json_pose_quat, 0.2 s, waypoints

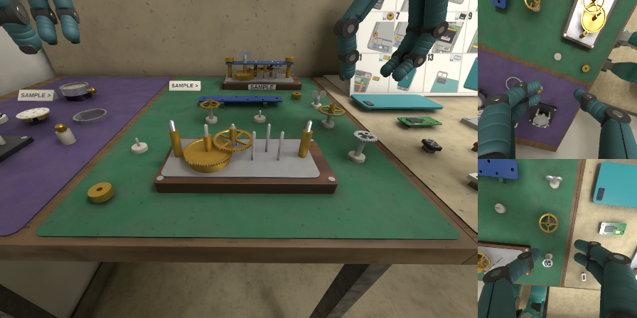R 480 -182 105, -1 1 -100, 15 -99 -1, 52, tips 0 -35 146, 12 34 146, -12 34 146. L 420 193 152, -1 -1 -100, -96 -29 1, 51, tips 0 34 146, 12 -33 147, -12 -34 147. Base. Head 0 37. Camera 188 0 167, 80 0 -60, 0 -100 0
{"right": {"position": [0.480, -0.182, 0.105], "rotation": [0.003, -0.997, -0.074, 0.005], "gripper": 0.052, "thumb": [0.000, -0.035, 0.146], "index": [0.012, 0.034, 0.146], "middle": [-0.012, 0.034, 0.146]}, "left": {"position": [0.420, 0.193, 0.152], "rotation": [0.007, 0.803, -0.595, 0.001], "gripper": 0.051, "thumb": [0.000, 0.034, 0.146], "index": [0.012, -0.033, 0.147], "middle": [-0.012, -0.034, 0.147]}, "base": [0.000, 0.000, 0.000], "head": [0.002, 0.645]}

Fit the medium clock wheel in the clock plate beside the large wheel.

{"right": {"position": [0.505, -0.161, 0.081], "rotation": [0.004, -0.987, 0.161, 0.003], "gripper": 0.051, "thumb": [0.000, -0.035, 0.145], "index": [0.012, 0.035, 0.146]}, "left": {"position": [0.423, 0.222, 0.162], "rotation": [0.005, 0.803, -0.595, -0.003], "thumb": [0.000, 0.035, 0.146], "middle": [-0.012, -0.033, 0.147]}, "head": [0.008, 0.639]}
